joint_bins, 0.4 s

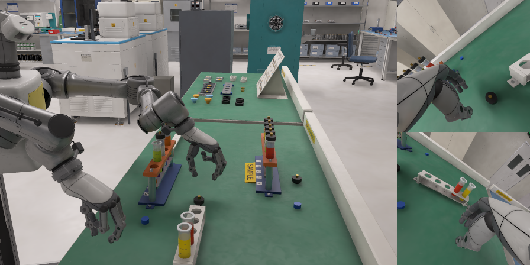R joints 47 138 -69 135 -109 36 -111, 334 -518 88, 0 1 -100, 84 -54 0, 32, tips 15 27 134, 26 75 136, 7 75 136, -11 43 71. L joints 90 6 -75 83 51 -79 79, 625 -255 78, -1 1 -100, -95 32 1, 44, tips 14 -20 134, 26 -81 135, 7 -81 135, -11 -43 71. Torso joints 574. Base. Camera 397 -1249 567, 19 92 -33, 98 -21 0

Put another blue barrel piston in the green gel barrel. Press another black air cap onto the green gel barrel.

124 124 97 114 99 102 138 79 128 128 128 128 128 128 128 128 128 128 128 128 126 108 122 116 120 130 135 109 128 128 128 128 128 128 128 128 128 128 128 128 128 128 128 128
